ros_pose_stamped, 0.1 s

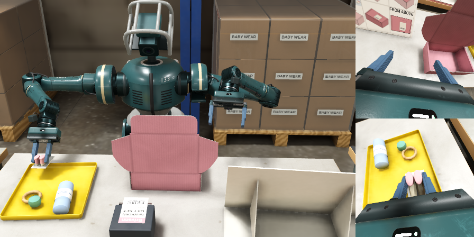R 497 -399 70, 75 -5 -66, -6 -100 1, 37. L 455 288 189, 79 -17 -59, -20 -98 0, 107. Base. Camera 1672 96 827, -89 1 -45, 2 100 -1
right_pose: {position: {x: 0.4967, y: -0.3985, z: 0.0696}, orientation: {x: 0.910, y: -0.027, z: 0.414, w: 0.015}}
right_gripper: {position: 0.0365}
left_pose: {position: {x: 0.4547, y: 0.2879, z: 0.1886}, orientation: {x: 0.886, y: -0.091, z: 0.452, w: 0.047}}
left_gripper: {position: 0.1070}
base: {forward: 0.0000, left: 0.0000, turn_left: 0.000}

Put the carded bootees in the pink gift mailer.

right_pose: {position: {x: 0.4633, y: -0.3984, z: 0.0852}, orientation: {x: 0.890, y: -0.019, z: 0.456, w: 0.012}}
right_gripper: {position: 0.0299}
left_pose: {position: {x: 0.4546, y: 0.2877, z: 0.1886}, orientation: {x: 0.886, y: -0.090, z: 0.452, w: 0.047}}
